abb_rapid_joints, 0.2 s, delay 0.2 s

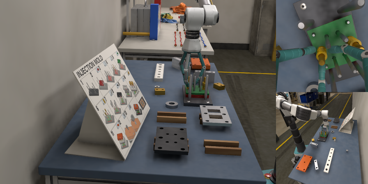R joints 82 42 -110 114 73 -69 -34, 501 -146 65, 0 0 -100, -34 94 0, 28, tips 0 -21 199, 18 10 199, -18 10 199. Torso joints 475. Base. Camera 1092 1216 532, -24 -91 -33, -97 25 1
MoveAbsJ [82.4,42.2,-110.5,113.8,73.2,-69.3,-33.8], vmax, fine, tool0;
g_MoveTo 28.4;
Set_thumb [0.0,-21.0,199.2];
Set_index [17.8,10.0,198.8];
Set_middle [-17.8,9.8,199.2];
Set_torso [474.5];
Set_base [0.0,0.0,0.0];

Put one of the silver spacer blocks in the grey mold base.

MoveAbsJ [86.1,43.8,-108.2,117.0,77.1,-72.8,-34.0], vmax, fine, tool0;
g_MoveTo 47.0;
Set_thumb [0.0,-30.1,199.2];
Set_index [25.8,15.0,198.8];
Set_middle [-25.8,14.8,199.2];
Set_base [0.0,-0.1,0.0];
